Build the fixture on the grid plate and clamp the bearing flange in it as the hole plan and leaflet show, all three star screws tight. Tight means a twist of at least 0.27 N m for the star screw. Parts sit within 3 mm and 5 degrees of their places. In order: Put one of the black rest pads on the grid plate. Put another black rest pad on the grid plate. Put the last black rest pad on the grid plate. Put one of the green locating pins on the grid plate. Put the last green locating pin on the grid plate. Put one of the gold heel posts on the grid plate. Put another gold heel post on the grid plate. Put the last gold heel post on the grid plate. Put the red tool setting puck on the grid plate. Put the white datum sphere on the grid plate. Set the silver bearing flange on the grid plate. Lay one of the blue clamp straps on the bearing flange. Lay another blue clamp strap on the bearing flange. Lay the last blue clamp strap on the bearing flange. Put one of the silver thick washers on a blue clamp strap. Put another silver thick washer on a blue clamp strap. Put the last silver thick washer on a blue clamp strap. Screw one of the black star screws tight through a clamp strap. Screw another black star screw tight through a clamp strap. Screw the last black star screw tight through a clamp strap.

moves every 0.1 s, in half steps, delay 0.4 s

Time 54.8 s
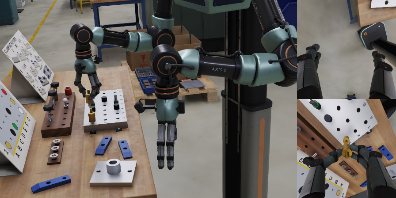C522 R442648633500600500586500448017t500482645i512516646m488516646e511605663 L506636494500600500519500598126t500575645i512426647m488426647e583587507

R531546507
R510538503
R502522501
R502508501
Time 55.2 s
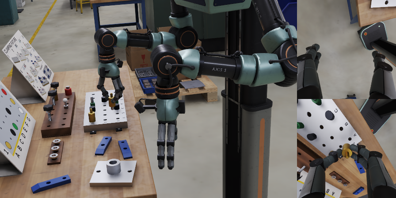C522 R458657636500600500586500448017t500482645i512516646m488516646e530604665 L506636494500600500519500598126t500575645i512426647m488426647e583587507

hold
hold
R502498504
hold
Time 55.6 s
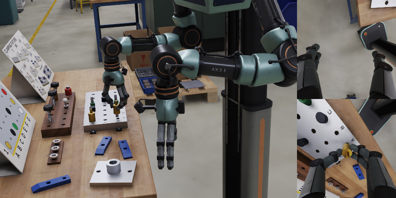C522 R458662636500600500586500448017t500482645i512516646m488516646e532604665 L505636494500600500519500598126t500575645i512426647m488426647e583587507

R500502503
R500506503
R500510503
R502514501
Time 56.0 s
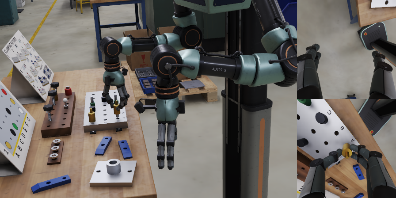C522 R458662636500600500586500448017t500482645i512516646m488516646e532604666 L506636494500600500519500598126t500575645i512426647m488426647e583587507

R502516501
R503522502
R502524504
hold
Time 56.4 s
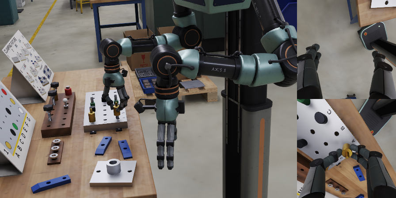C522 R458663636500600500586500448016t500483644i512516646m488516646e531604666 L506635494500600500519500598126t500575645i512426647m488426647e583587507

hold
hold
hold
R501500506
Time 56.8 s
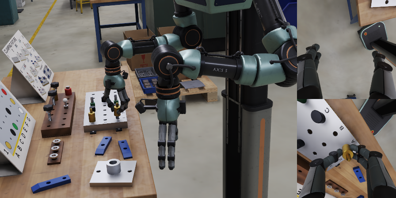C522 R458665636500600500586500448016t500483644i512516646m488516646e531604666 L506636494500600500519500598126t500575645i512426647m488426647e583587507

R501488506
R499478504
R500472503
R503480500
